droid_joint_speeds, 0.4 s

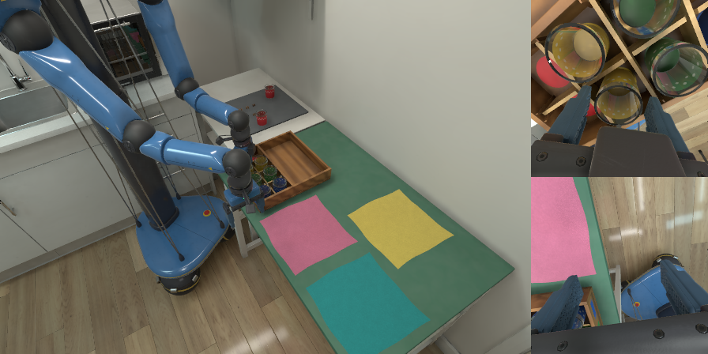R joints -7 35 60 0 -95 -143, 636 -151 162, 0 0 -100, -50 -87 0, 94. L joints -16 6 89 0 -95 29, 460 109 76, 0 0 -100, 24 -97 0, 68. Torso joints 774. Base. Camera 1019 -601 920, -39 58 -71, 87 49 -7

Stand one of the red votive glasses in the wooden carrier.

[0.00, 0.00, 0.00, 0.00, 0.00, 0.00, 0.00, 0.05, -0.04, 0.35, 0.00, -0.31, -0.05, 0.28, 0.000, 0.000, 0.000, 0.000]
